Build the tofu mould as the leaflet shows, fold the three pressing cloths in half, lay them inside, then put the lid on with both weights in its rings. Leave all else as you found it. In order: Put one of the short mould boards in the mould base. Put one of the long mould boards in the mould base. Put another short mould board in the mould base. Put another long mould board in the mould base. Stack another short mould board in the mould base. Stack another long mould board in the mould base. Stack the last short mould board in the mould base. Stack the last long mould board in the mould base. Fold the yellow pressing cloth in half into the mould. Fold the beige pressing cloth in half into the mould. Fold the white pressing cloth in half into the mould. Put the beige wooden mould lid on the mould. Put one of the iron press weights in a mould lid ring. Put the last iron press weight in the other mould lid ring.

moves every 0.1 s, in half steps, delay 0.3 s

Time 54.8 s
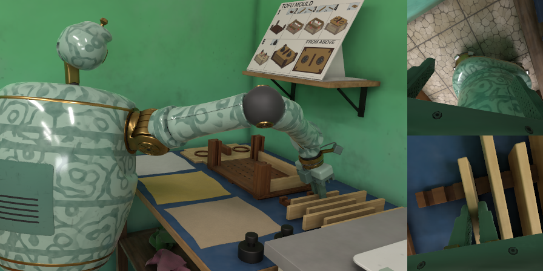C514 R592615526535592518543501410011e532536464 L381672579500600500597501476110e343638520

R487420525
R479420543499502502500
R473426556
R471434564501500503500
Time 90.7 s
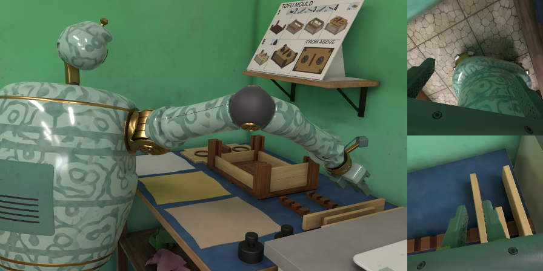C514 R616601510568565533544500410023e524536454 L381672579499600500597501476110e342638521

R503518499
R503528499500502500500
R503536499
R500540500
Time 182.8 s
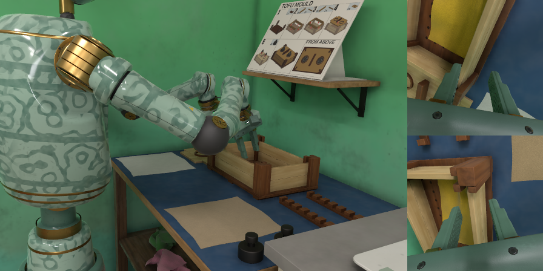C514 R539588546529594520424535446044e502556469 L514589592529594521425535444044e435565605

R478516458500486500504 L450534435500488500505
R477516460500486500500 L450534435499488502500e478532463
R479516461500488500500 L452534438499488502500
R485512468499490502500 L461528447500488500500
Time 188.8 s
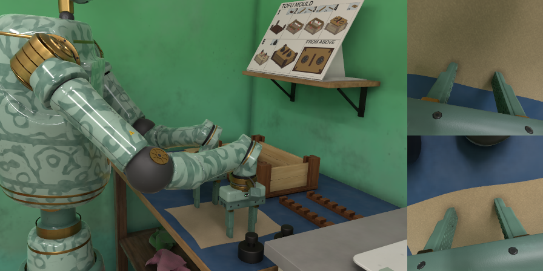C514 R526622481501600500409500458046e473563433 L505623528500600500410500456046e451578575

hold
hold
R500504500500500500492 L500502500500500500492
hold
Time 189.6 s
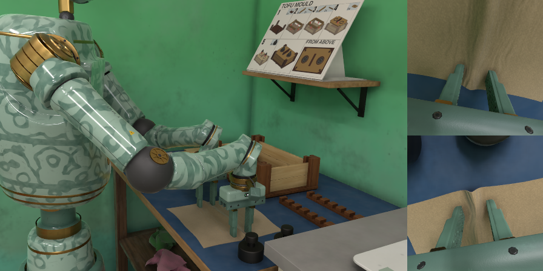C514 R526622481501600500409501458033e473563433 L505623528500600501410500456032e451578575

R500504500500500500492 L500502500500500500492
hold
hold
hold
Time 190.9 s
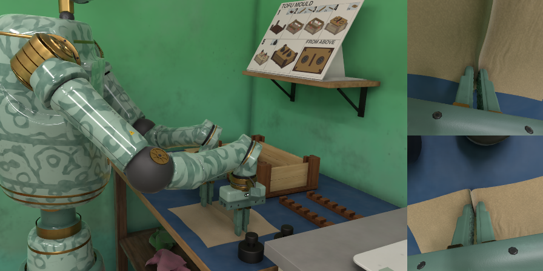C514 R527622481501600500409501458006e473564432 L505623528501600500410501456007e450578575

hold
hold
hold
hold
hold
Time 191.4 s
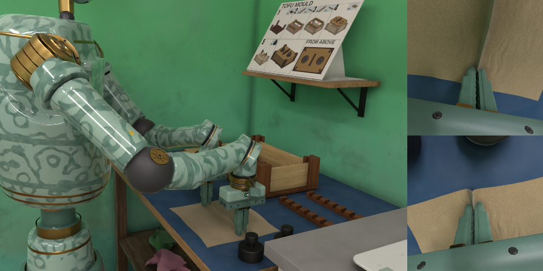C514 R526622481501600500409501458002e473564432 L505623528500600500410500456002e450578575

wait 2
R500496500 L500494502502500498500
R500486500502500498500 L500484502502500496500
R500472500505500494500 L500470500503498494500
R500464500505500492500 L502462502503498492500
R502460500505498490500 L502458502505500490500
R506458503505500488500 L506456505507500489500
R514454505508500481500 L512454505510500483500
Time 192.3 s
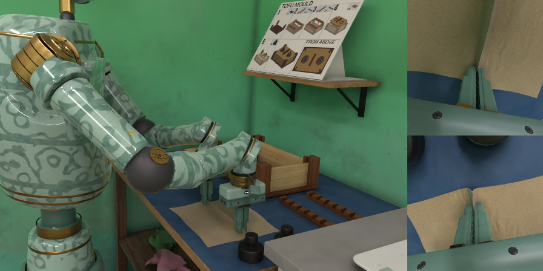C514 R527620481503600501409503458002e472563431 L505620528503600501410503456002e450578575

R519452508513500475500 L519452508513500475500
R521452510515500471500 L521452510515500471500
R523452510513500469500 L521452512515500469500
R523452510513500469500 L521452512515500471500
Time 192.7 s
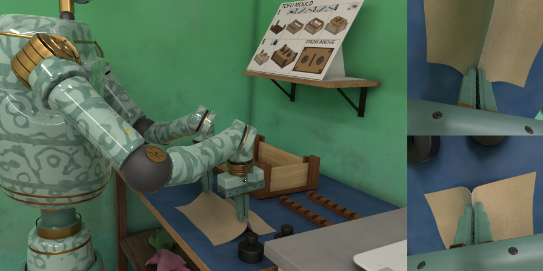C514 R528611482512599505410513458002e472561426 L506611529512599506411513456002e451578575

R523452512513500469500e482508484 L523454512513500471500
R525460513515500471500 L525462513513500471500
R527470513515500471500 L527470513515500469500
R529474513513500469500 L529472513515500469500
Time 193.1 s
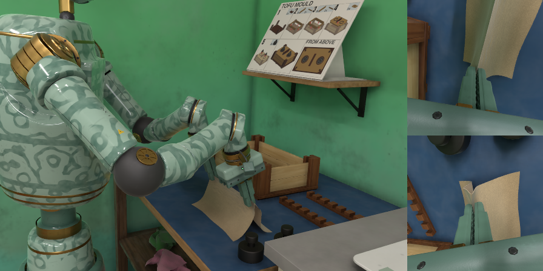C514 R534600484535592516416539461002e468561420 L511599531534592517417538459002e453576576

R527476513513500469500 L527476513513500471500
R519492510513500475500 L517494510510500477500
R510510505510500481500 L510510505510500481500
R504524502508500483500 L504524502508500485500
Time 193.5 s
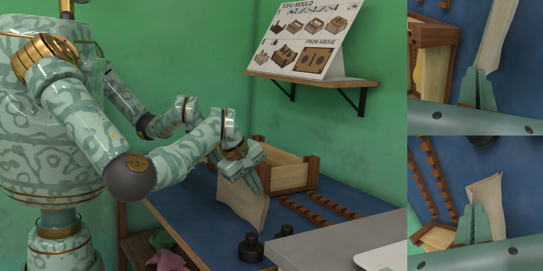C514 R539594486551583523425556465002e465563419 L517593533551582525426557464002e455574579

R500528500506500485500 L500528500505502486500
R490530495 L490528497
R481530492 L481530492502500498500
R475530489 L475530487
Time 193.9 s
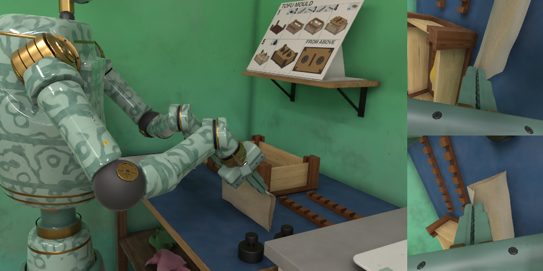C514 R542595487563572529435569469002e460566417 L519595535562572531436569468002e457573582

R473532487500500502500 L473532487
R473532487 L473532489498500502500
R475532487 L475532489e492508499
R475530489500500502500 L475530489
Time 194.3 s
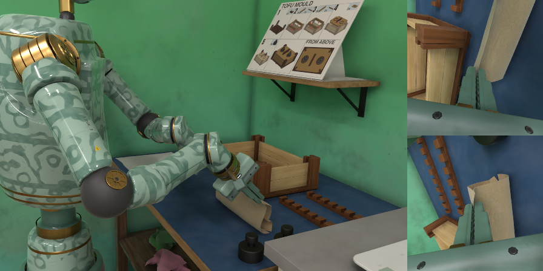C514 R538602485566569529437572470002e454569415 L516602533565569532438572470002e454575582

R473530489498500504500 L473528487500500504500
R469526485495500508500 L467526485497500508500
R466524482495500510500 L465524484495500512500
R465524484495500512500 L465524484493500513500
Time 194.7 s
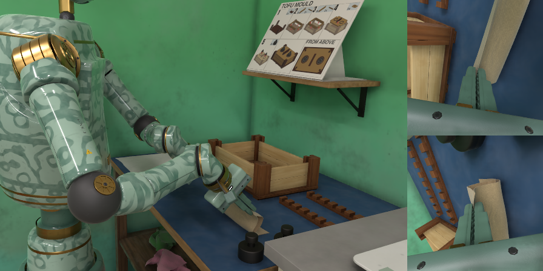C514 R533609483565570529436571470002e449570412 L511608531564570531437571469002e451577581

R465524484495500514500 L465524484493500513500
R465524484492500515500 L465524484495500514500
R465522484493500513500 L465522484495500514500
R471518487495500510500 L471518487495500510500e490506495
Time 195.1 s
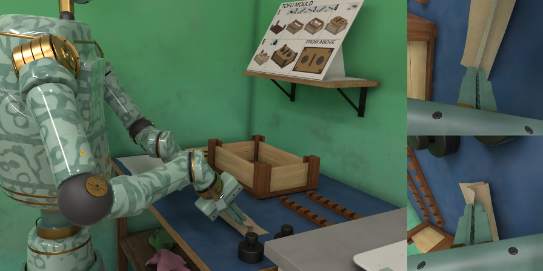C514 R527614480560575527432566468002e447570410 L505613528559575529432566467002e448580580

R479514490497500508500 L479512490495500508500
L488506495
R496502498
hold
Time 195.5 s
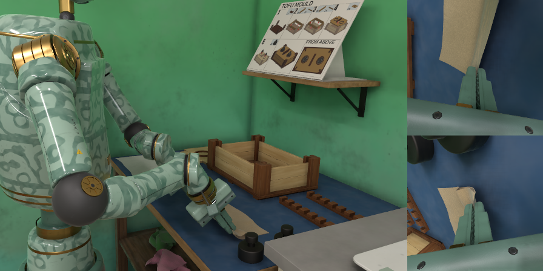C514 R520618477553581524427558465002e446569408 L498618525552581526427558464002e445582578

hold
R504488502 L504490502
R510476505498500502500 L509478507
R517462510 L517464510500500502500
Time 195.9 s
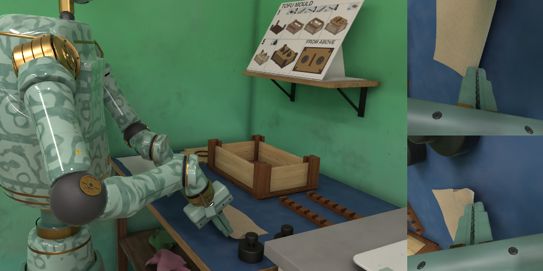C514 R519619476552582523426557465002e445568407 L497619524551583525426556464002e445582578

R521454512 L521454512
R523448510498500502500 L523450510500500502500
R523448512498502502500 L523450512e511492493
R524446517 L524448517500502500500e514490499
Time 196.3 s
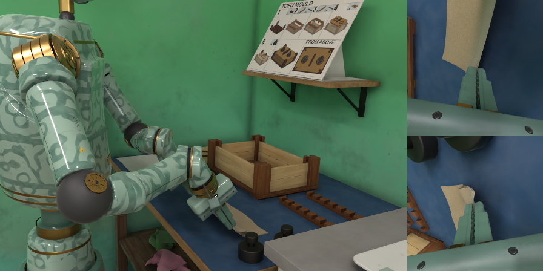C514 R522613478551583523425556464002e449567409 L500612525550583524425556464002e445582578

R524448521500506500500 L524446521500504500500
R524446523500506498500 L524446523500506498500
R524446525500508498500 L526448525502506498500
R521450526502508498500 L525452529502508498500
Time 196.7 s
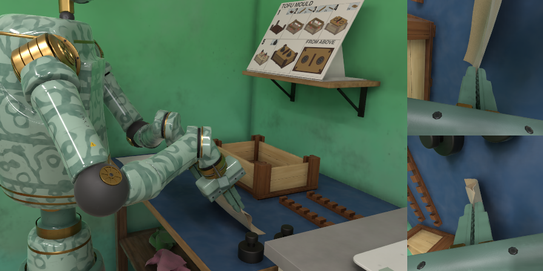C514 R526603481551584521424555465002e454566411 L504603528550584523424555464002e447581577

R515456530502510498500 L525456533502510498500
R502464536500514498500 L526464543500514498500
R492472541500518498500e523516551 L527472551500518498500e525472573
R487478545500520498500 L528478555500520498500
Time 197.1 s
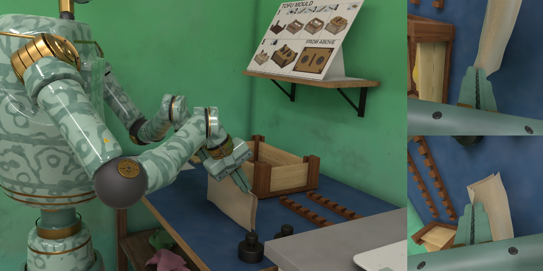C514 R531593486553583519423556470002e462564416 L509592533552583521423556469002e449579578

R487480545500520498500 L528478555500520498500
R487478545500520498500 L526478555500520498500
R487478543500520498500 L525478553500518498500
R490484535500516500500 L520482544500516498500
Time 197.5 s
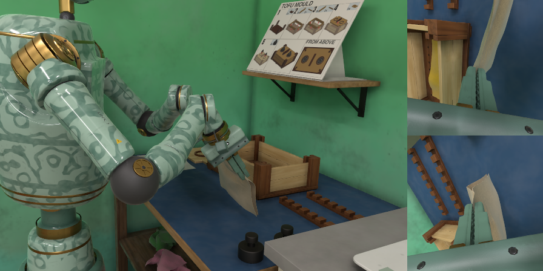C514 R529587496556582512420557482002e468567429 L516586545555582514420557480002e454573595

R493488525500510500500 L515486532500512500500
R495492514500506500500 L508494515
L504498504500502500500
hold
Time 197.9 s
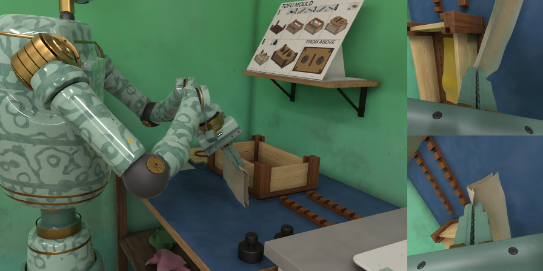C514 R527583503557582506419557491002e470569438 L520583554557582508419558489002e454569605

hold
hold
hold
hold
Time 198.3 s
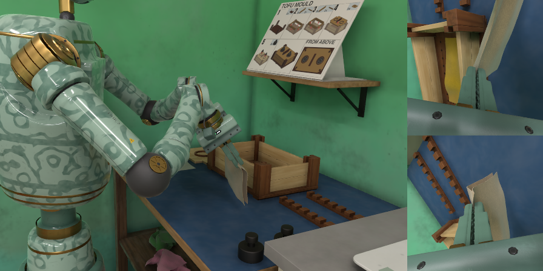C514 R527583504557582505419558492002e471569441 L521582555557582507419558490002e454567608

B500500505
B500500518
B500500536
B500500552
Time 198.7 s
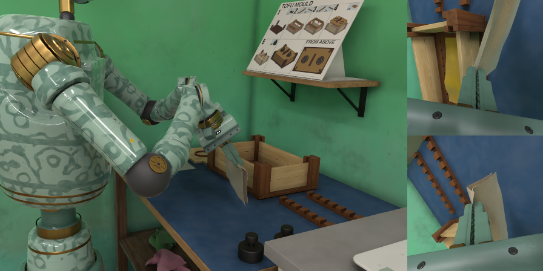C514 R527583504557582505419558492002e471569440 L521582555557582507419558490002e454567608

B500500563
B500500568
L498498500 B500500567
B500500561
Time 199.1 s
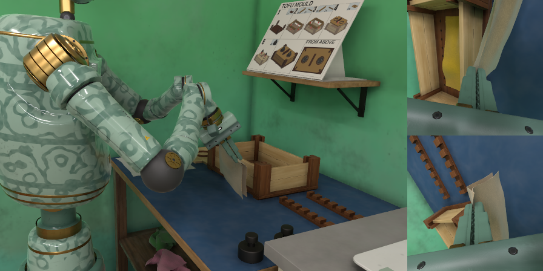C514 R527583519556582511420558483002e477569447 L515582569556582513420558481002e445567612

B500500550
B500500534
B500500516
hold
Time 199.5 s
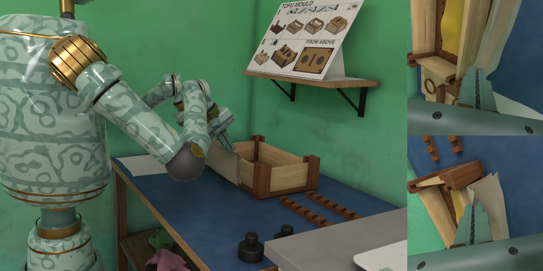C514 R524583543553582521425557468002e489569464 L503582590553582523425558467002e426567620

hold
hold
hold
hold
